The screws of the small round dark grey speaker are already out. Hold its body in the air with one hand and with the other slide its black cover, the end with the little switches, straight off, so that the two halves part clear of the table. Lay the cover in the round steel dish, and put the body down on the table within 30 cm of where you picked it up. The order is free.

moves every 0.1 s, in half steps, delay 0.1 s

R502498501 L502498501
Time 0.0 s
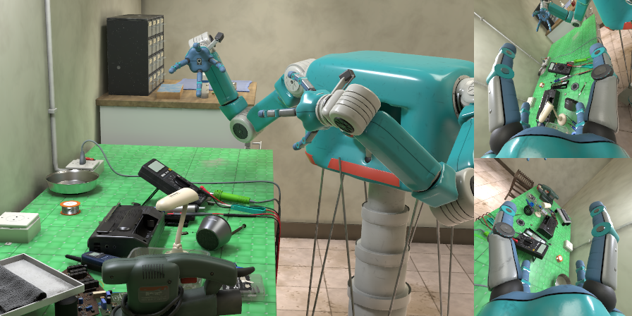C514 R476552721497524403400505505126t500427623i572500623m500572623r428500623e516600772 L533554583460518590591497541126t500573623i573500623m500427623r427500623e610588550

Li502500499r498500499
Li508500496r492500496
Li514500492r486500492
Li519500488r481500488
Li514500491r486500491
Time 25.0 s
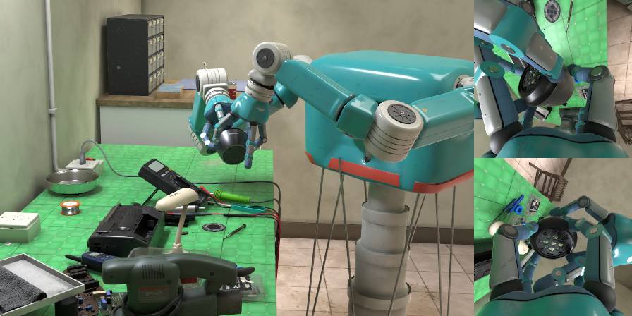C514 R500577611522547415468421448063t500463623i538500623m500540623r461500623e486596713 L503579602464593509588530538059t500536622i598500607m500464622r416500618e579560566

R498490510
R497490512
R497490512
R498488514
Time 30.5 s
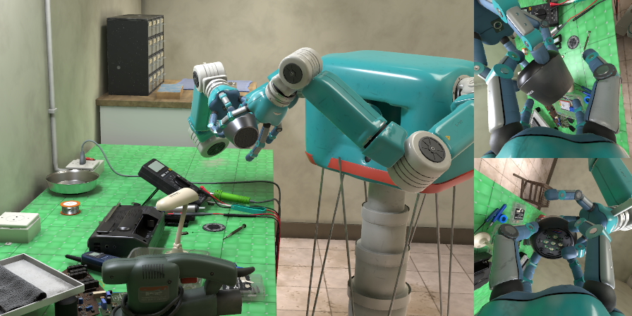C514 R505568609533537413460422452062t500464623i538500623m500540623r461500623e486596709 L509570600451570552586527543114t500565624i563500624m500438624r438500624e591573557

R515476496496498483500i446502459m499444461r555502460 L516478494535506515500
R513476495497498481500i446502459m499444461r555502460 L517478496532506516500
R513474495499498482500i446502459m499444461r555502460 L517476496532506516500
R513474495500498480500i446502459m499444461r555502460 L515478496532506516500
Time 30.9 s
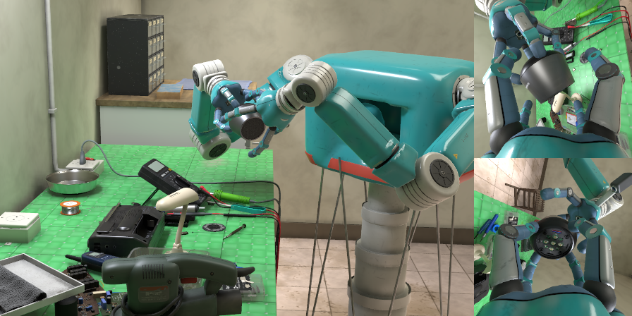C514 R508563608539530413451427453062t500464623i538500623m500540623r461500623e487597706 L512565599447549569585526546117t500566623i565500623m500435623r435500623e595583557

R513476495499498478500i446502459m499444461r555502460 L515478496534506517500
R513476495500498476500t500543476i446502459m499444461r555502460 L515478496534504517500
R515476496501498477500i446502460m499444461r555502460 L517478496532504516500
R515476496502498475500i446502460m499444461r555502460 L515478496531504518500
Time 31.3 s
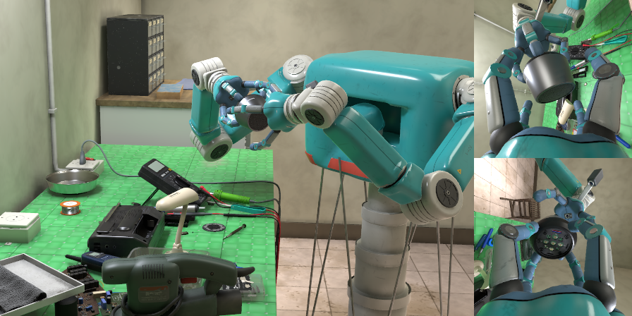C514 R510558607545524414440436451062t500464623i538500623m500540623r461500623e488598703 L515560598445524580583525550118t500566623i565500623m500435623r435500623e599592560

R513476495503498473500i446502460m499444461r555502460 L514478497533506519500
R511476494505500474500i446502460m499444461r555502460 L514480497531504518500
R511480496506500476500i446502460m499444461r555502460 L512482497526504516500
R512484498504498480500i446502460m499444461r555502460 L510484498521504511500
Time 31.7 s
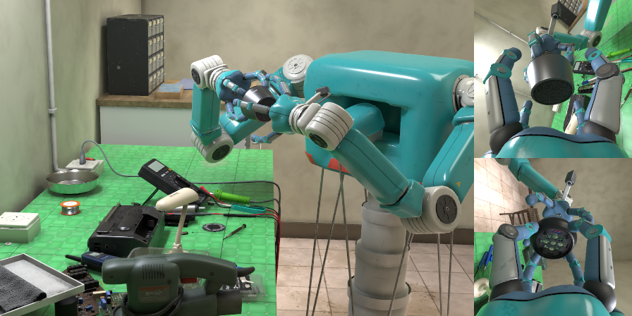C514 R513554605549518415430450449062t500464623i538500623m500540623r461500623e489598700 L518555597446497584582524553118t500566623i565500623m500435623r435500623e601600566

R509486500502498486500i446502460m499444461r555502460 L506488501516502509500
R504488500502500490500i446502460m499444461r555502460 L505492502510500507500
Ri446502460m499444461r555502460
R502496501i446502459m499444460r555502459
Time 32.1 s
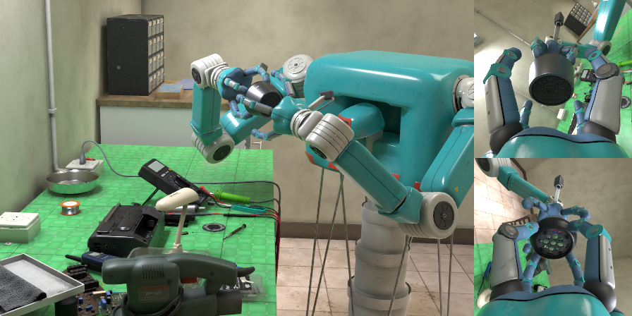C514 R514552605551515416425459447062t500464623i538500623m500540623r461500623e489598698 L519553597448485584581523554118t500566623i565500623m500435623r435500623e601604570

Ri446502459m499444460r555502459
Ri446502459m499444460r555502459
Ri446502459m499444460r555502459
Ri446502459m499444460r555502459
Ri446502459m499444460r555502459 L503496503
Ri446502459m499444460r555502459
Ri446502459m499444460r555502459
Ri446502459m499444460r555502459
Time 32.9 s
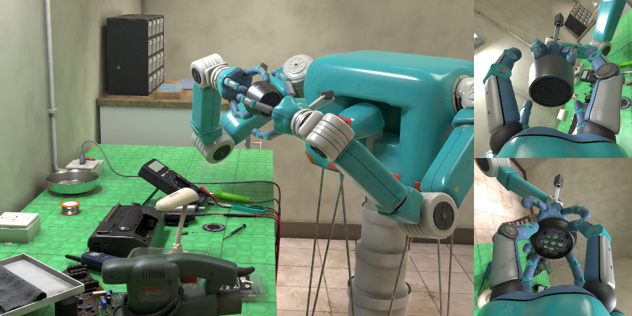C514 R514552605551515416426459447062t500464623i538500623m500540623r461500623e489597698 L519553597448485584581523554118t500566623i565500623m500435623r435500623e602604570

Ri446502459m499444460r555502459
Ri446502459m499444460r555502459 Lt500494500i496500500m500504500r504500500
Ri446502459m498444460r555502459 L504494502t500487500i488500500m500511500r512500500
Ri446502459m498444460r555502459 L503492503t500488500i488500500m500511500e495500507
Ri446502459m498444460r555502459 L503492503t500492500i488500500m500511500r511500500
Ri446502459m498444460r555502459 Lt500496500i488500500m500511500r512500500
Ri446502459m498444460r555502459 Lt500497500i488500500m500511500r512500500
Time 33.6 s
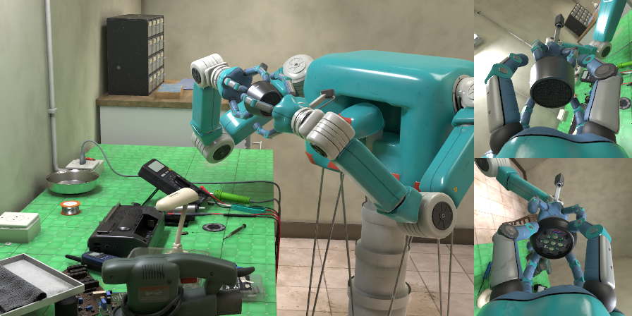C514 R514552605551515416426459447062t500464623i538500623m500540623r461500623e489597698 L519552597448485584581523554094t500553623i553500623m500446623r446500623e601604571

Ri446502459m498444460r555502459 Lt500495500i488500500m500511500r512500500
Ri446502459m498444460r555502459 Lt500493500i488500500m500512500r512500500
Ri446502459m498444460r555502459 Lt500491500i489500500m500512500r511500500
Ri446502459m498444460r555502459 Lt500492500i500500499m500500499r500500499
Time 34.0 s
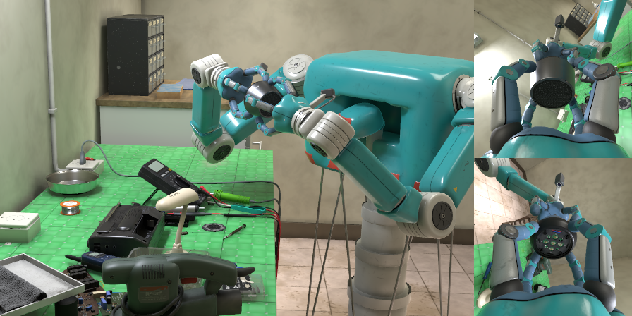C514 R514552605551515416426459447062t500464623i538500623m500540623r461500623e489597698 L519552597448485584581523554076t500548623i540500623m500459624r459500623e601604571

Ri446502459m498444460r555502459 Lt500488500i501500500r499500500
Ri446502460m498444460r555502459 Lt500497499i492500498m500508498r508500498
Ri446502460m498444460r555502459 Lt500485495i471500491m500529491r529500491
Ri446502460m498444460r555502459 Lt500470487i453500475m500548476r547500475
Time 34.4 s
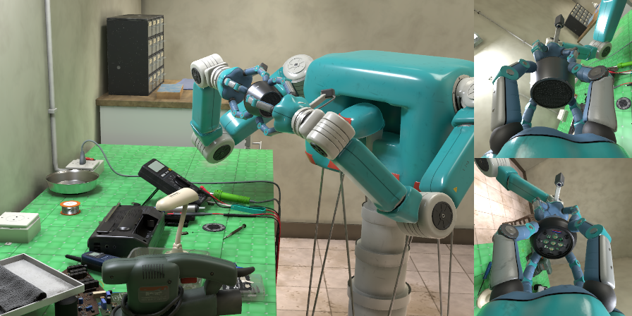C514 R514552605551515416426459447062t500464623i538500623m500540623r461500623e489597698 L519552597448485584581523554066t500539623i539500623m500460623r460500623e601604571

Rt500543477i446502460m498444460r555502459 Lt500461480i446500462m500554463r554500462
Ri446502460m498444460r555502459 Lr553500463
Ri446502460m498444460r555502459 Lt500463481i447500463
Ri446502460m498444460r555502459
Ri446502460m498444460r555502459
Ri447502460m498444460r555502459
Ri447502460m498444460r555502459
Ri447502460m498444460r555502459
Ri447502460m498444460r555502459
Ri447502460m498444460r555502459
Ri447502460m498444460r555502459
Ri447502460m498444460r555502459
Ri447502460m498444460r555502459
Rt500534485i454502474m498452474r548502473
Rt500513497i482501495m499481496r519501495
Rt500499500i501500500m500501500r499500500
Rt500498500i502500500m500502500r498500500
Rt500498500i503500500m500503500r497500500
R504498502t500497500i503500500m500503500r497500500
Rt500495500i505500500m500504500r496500500
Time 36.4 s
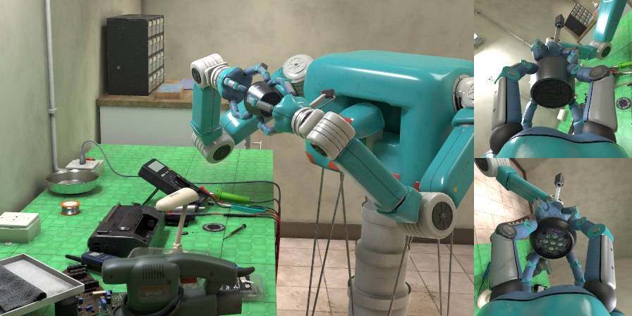C514 R514552605551515416426459447070t500460623i541500623m500543623r457500623e489597698 L519552597448485584581523554061t500537622i537500623m500462622r462500622e601604571

Ri503500500m500502500r497500500 L502496501
Rt500498500m500500499r499500500
Rm500499500r501500500
hold
R503498499500502500500
R502498496
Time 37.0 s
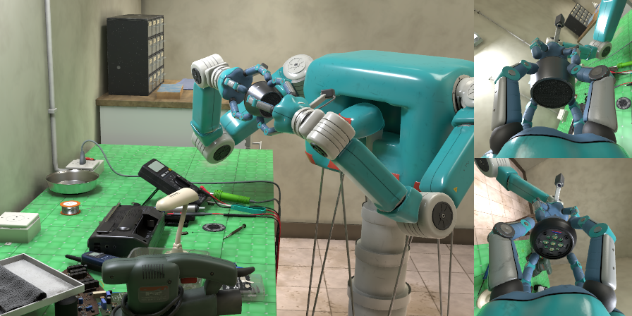C514 R514552605551515416425459447075t500456623i544500623m500544623r455500623e489598698 L519552597448485584581523554061t500537622i537500623m500462622r462500622e601604571

R503498497500502500500e505506493
hold
R502496501
hold
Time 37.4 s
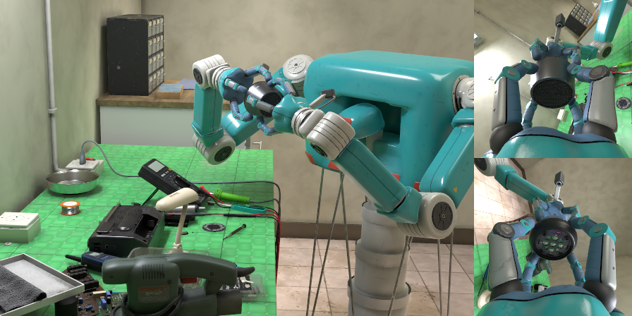C514 R515552604550515415425459448075t500456623i544500623m500544623r456500623e490598697 L519553597448485584581523554061t500537622i537500623m500462622r462500622e601605571

Rt500504500i496500500m500496500r504500500
R501498503497502501500t500508500i493500500m500492500r508500500
R501498503497504501500t500509499i486500498m500486498r514500498
Rt500505499i492500499m500492499r508500499
R502496501500502500500
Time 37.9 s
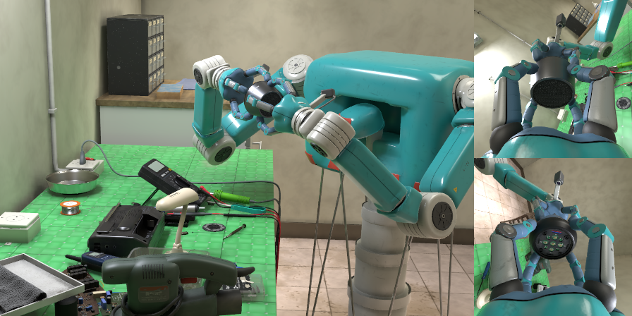C514 R514552604549514414424458450069t500459623i541500624m500541624r459500623e490599697 L519552597448485584581523554061t500537622i537500623m500462622r462500622e601604571

hold
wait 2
Rt500516500i484500499m500484499r517500499
Rt500517499i483500499m500483499
Rt500517499
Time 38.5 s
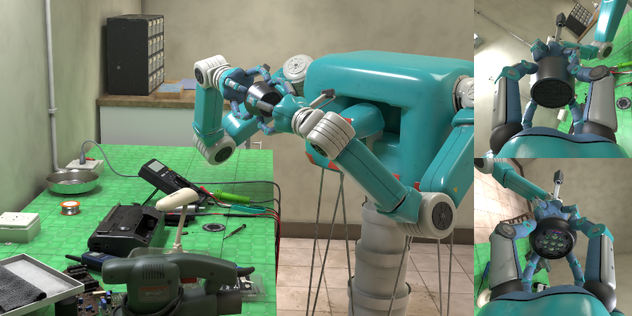C514 R514552604548514414424458450068t500459624i540500624m500541624r459500624e490599697 L519552597448485584581523554061t500536622i537500623m500462622r462500622e601604571

Rm500483498r517500498
R503498499m500482497
hold
hold
hold
hold
Rt500511496i488500496m500488496r512500496
Rt500513496i486500496m500486496r514500496
hold
hold
Lt500464482i448500462
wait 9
R501496503
R498496504
hold
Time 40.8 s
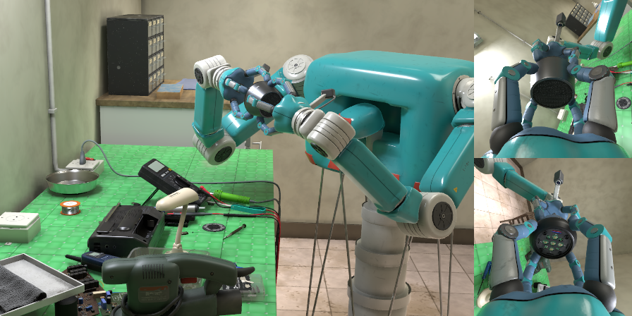C514 R514552604548514414424459450067t500460624i540500624m500541624r459500624e490599697 L519552597448485584581523554061t500536622i537500622m500462622r462500622e601604571

hold
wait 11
R501496503500498500500
R498496504502496501500
hold
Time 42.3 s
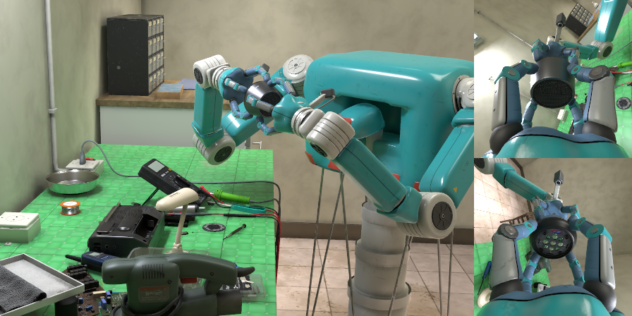C514 R514552605549514414424459450067t500460624i540500624m500541624r459500624e490599698 L519552597448485584581523554061t500536622i537500622m500462622r462500622e601604571

hold
R501496503
hold
hold
Rt500515498i485500498m500485498r515500498
Rt500516498m500484498r516500498
hold
hold
Ri484500497
Rm500483497
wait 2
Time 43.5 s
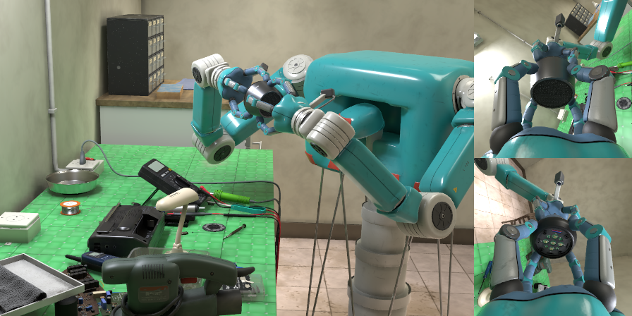C514 R514552605550515415425459448064t500462624i539500624m500539624r461500624e490598697 L519552597448485584581523554061t500536622i537500622m500462622r462500622e601605571

hold
Rt500519494i478500493m500478493r522500493
Rt500532486i460500481m500460481r540500481
Rt500542478i449500468m500448468r552500468
Rt500545474i446500462m500446462r554500462 Lt500464483m499553463
Rt500545473i445500460m500445460r555500460
Rt500544474i446500461m500445461r554500461
Rt500544473i446500460m500445460r555500460
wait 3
R499496506
R496496509
R494494513
R492494514
R492494514
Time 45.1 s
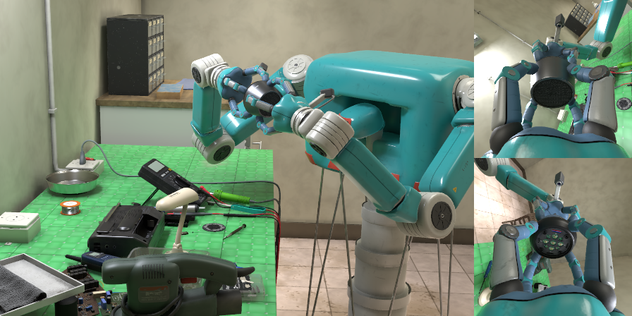C514 R514552606550515415425459448063t500463624i538500624m500539624r461500624e490598698 L519552598448485584581524554061t500536622i537500623m500462622r462500623e601604571

R492494514
R491494516 L506498492500500500500
R494496513t500540476i449500463m500448463r552500462 Lt500463481i448500463m500553464
Rt500473514i527500514m500527514r473500514
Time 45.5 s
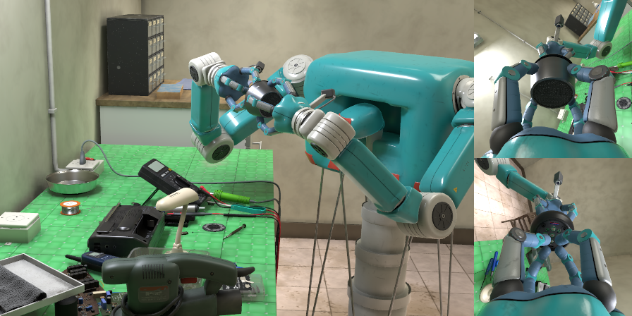C514 R512551608550515415425459449000t500494609i506500609m500507610r494500610e489598700 L519553597448485584581523554061t500537622i537500622m500462622r462500622e601605571

R501498503
Rm500526512r474500512
hold
hold
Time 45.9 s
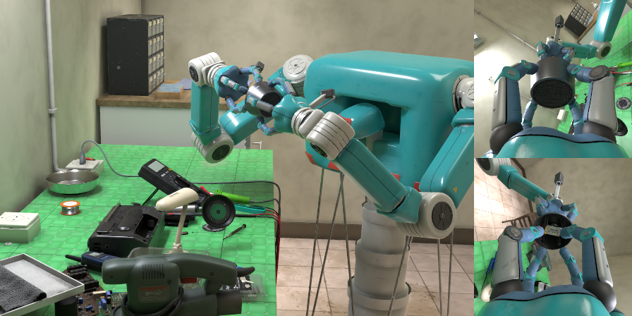C514 R512551608550515415425459449045t500470623i527500622m500528622r472500623e489598700 L519552597448485584581523554061t500537622i537500622m500462622r462500622e601604571

hold
hold
Ri501500500
hold
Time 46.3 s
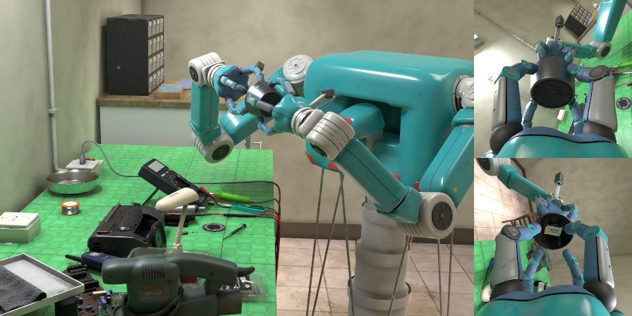C514 R512551608550515415425459449052t500467623i532500623m500533623r468500623e489598700 L519552597448485584581523554061t500537622i537500622m500462622r462500622e601604571

Rr499500500
R495496511t500491500i509500500m500509500r491500500 L504502495496500498500
R485496524503502499500 L510510487492498494500
R471500537505506498500 L511516485484496491500
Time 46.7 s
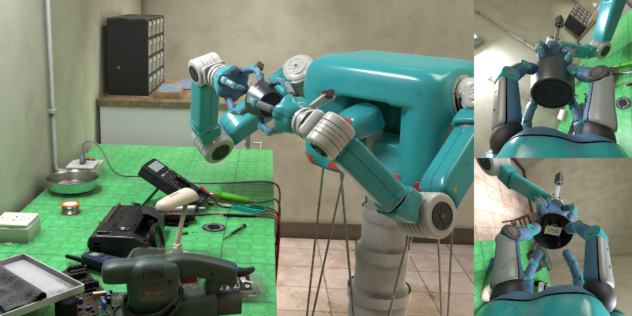C514 R511551609550515415425459449055t500465623i534500623m500534623r466500623e489598701 L519553597448486584581524553061t500537622i537500622m500462622r462500622e601604570

R460506546509510495500 L508522491478496486500
R452516545513514490500 L504524495472496484500
R448522539518516488500 L501526498470496483500
R447526531518518488500 L499528502471496481500
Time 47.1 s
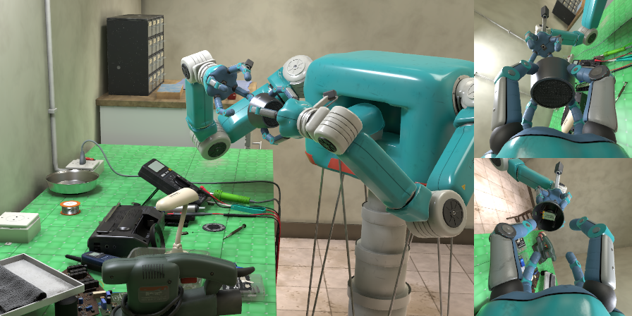C514 R503553617545519413420465452069t500458623i541500623m500541623r459500623e487598710 L521558594445504584582524552061t500537622i537500622m500462622r462500622e604601564

R449530526518520488500 L498526504469496480500
R453532519520520489500 L498528505469494482500
R454532515520520489500 L498528505469494482500
R458532512518520488500e500498520 L498528505469496480500
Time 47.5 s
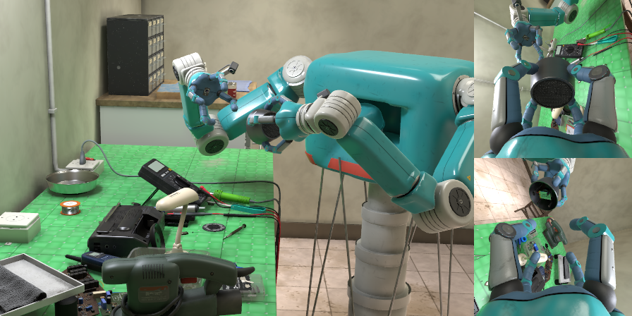C514 R491560623534528410411479460070t500458623i541500623m500541623r459500623e486597719 L520566594445530578583523550061t500536622i537500622m500462622r462500622e605595558

R457534509518520488500e500498515 L495528507469496480500
R458534506520518489500e497494512 L494530508470494483500
R459534504520520489500 L495530507470494483500
R462536503518520488500 L495530507469496480500
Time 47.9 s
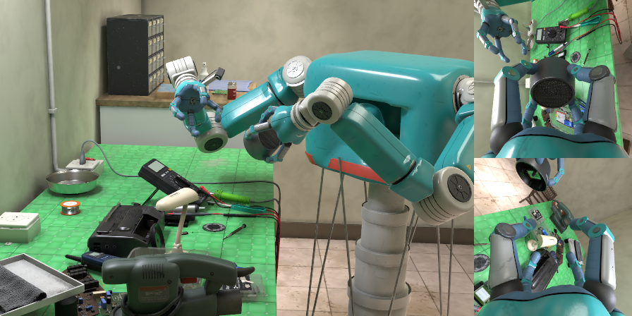C514 R481569625524539411405492471070t500458623i541500623m500541623r459500623e486596723 L519573595448554566585522548061t500536622i537500622m500462622r462500622e603589555

R461538500518520488500 L494530508469496480500
R460540496520520489500 L492534508469494482500e476476505
R462542492520520489500 L492536508469494482500
R463544490518520488500 L492538508471494481500
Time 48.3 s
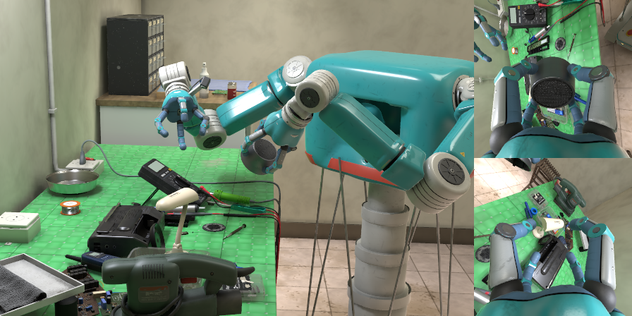C514 R472578624515550415401504485070t500458623i541500623m500541623r459500623e485594724 L517582596455575549586520547061t500536622i537500622m500462622r462500622e599582554

R463548486518520488500 L492540508471496481500
R466552479518518488500 L492544508469496482500
R467556470518518488500 L491548507469494482500
R471558466515516491500e502506460 L490556509469494482500
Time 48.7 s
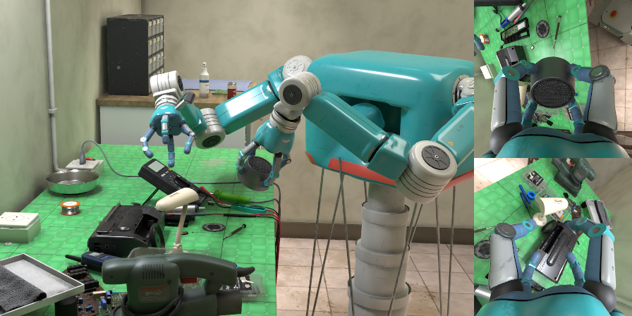C514 R464589621508561421401514500070t500458623i541500623m500541623r459500623e484593721 L515592597466589530587518545061t500536622i537500622m500462622r462500622e593577557

R481554459511512494500 L488566508469496482500
R492546459508508497500 L487576505473496482500
R496536463 L485588504476496485500e474518539
R499528471 L485588504482496490500
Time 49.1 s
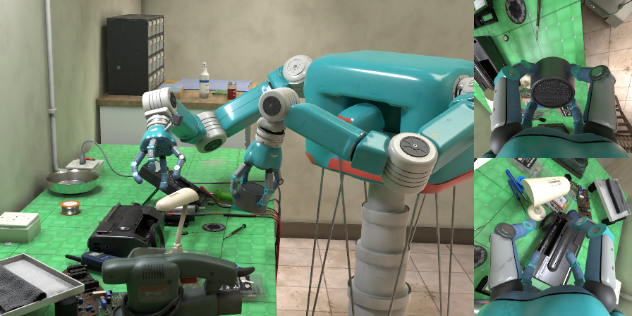C514 R459602613505567426402518511070t500458623i541500623m500541623r459500623e485594712 L513607597479597508588516545061t500536622i537500622m500462622r462500622e586575562

R502516481 L488578503490498493500
R503508488500500500500 L491560500
L495548502498500499500
L496530500
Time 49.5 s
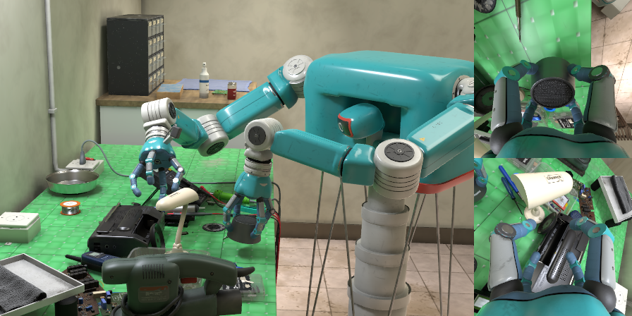C514 R459607608504568427402518511070t500458623i541500623m500541623r459500623e486596708 L510624597485599499588514545061t500536622i537500622m500462622r462500622e584580569

L499516502
L499504502
L502500501
L502496501
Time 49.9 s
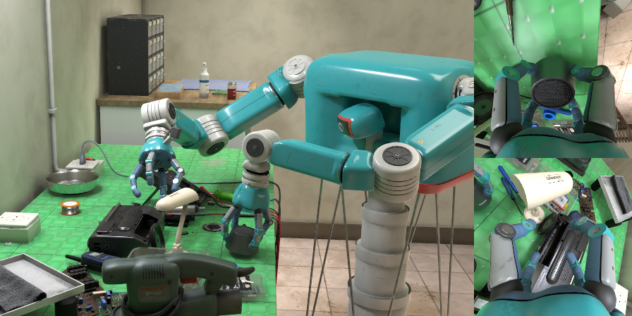C514 R459607608504568427402518511070t500458623i541500623m500541623r459500623e486596708 L509630597485599498588515545061t500536622i537500622m500462622r462500622e584582570

hold
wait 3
L500494500
hold
hold
